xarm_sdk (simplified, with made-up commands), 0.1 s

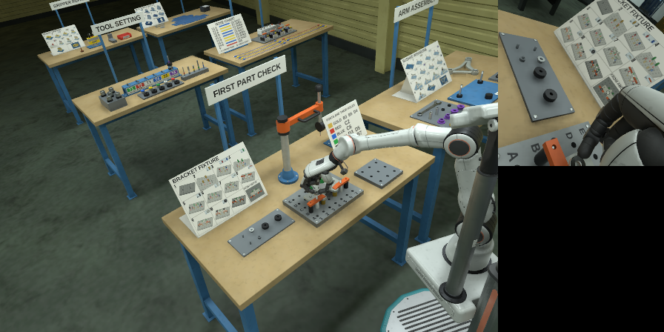R 499 447 108, 2 4 -100, 49 87 4, 7, tips 24 45 155, 25 83 157, 9 64 89, -14 60 80, -31 59 73. Base. Camera -709 918 1211, 81 -13 -57, -25 -96 -14
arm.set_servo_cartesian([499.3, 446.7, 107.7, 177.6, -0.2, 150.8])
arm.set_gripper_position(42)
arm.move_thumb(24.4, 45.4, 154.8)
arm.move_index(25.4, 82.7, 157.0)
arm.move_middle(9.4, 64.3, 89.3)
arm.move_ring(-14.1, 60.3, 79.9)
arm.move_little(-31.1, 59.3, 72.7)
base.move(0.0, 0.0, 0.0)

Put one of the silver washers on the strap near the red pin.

arm.set_servo_cartesian([499.0, 446.6, 107.1, 177.7, 0.0, 150.8])
arm.set_gripper_position(0)
arm.move_thumb(24.7, 51.2, 152.6)
arm.move_index(25.9, 77.8, 154.7)
arm.move_middle(9.3, 64.3, 89.2)
arm.move_ring(-14.2, 60.6, 79.4)
arm.move_little(-30.4, 58.9, 73.5)
base.move(-0.1, 0.1, 0.0)
